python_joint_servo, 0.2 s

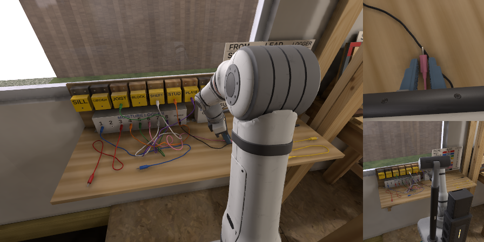R joints 4 15 114 -34 62 120, 481 -140 18, -14 -48 -87, -96 27 0, 16. Torso joints 268. Base. Head -9 38. Camera 9 137 512, 78 -12 -61, -15 -99 0
arm.servo_j([0.074, 0.262, 1.985, -0.585, 1.088, 2.094])
arm.gripper.move(0.016)
torso.move(0.268)
base.move(0.000, 0.000, 0.000)
head.move(-0.152, 0.660)

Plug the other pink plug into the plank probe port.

arm.gripper.move(0.000)
